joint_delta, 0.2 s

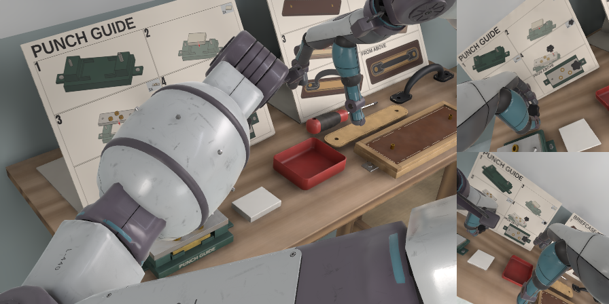R joints 94 47 -71 129 41 -91 73, 636 -94 937, 0 0 -100, 100 2 0, 119, tips 21 -14 152, 30 130 154, 6 130 155. L joints 77 41 -61 118 28 -91 70, 698 110 843, -1 0 -100, -99 -15 1, 27, tips 21 -34 153, 33 -80 155, 8 -82 155. Torso joints 422. Camera 35 544 1442, 65 -48 -59, -58 -81 2

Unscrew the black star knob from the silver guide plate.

R500500500501500500500500 L490477487459464513517485t501483496i499509497m500508497
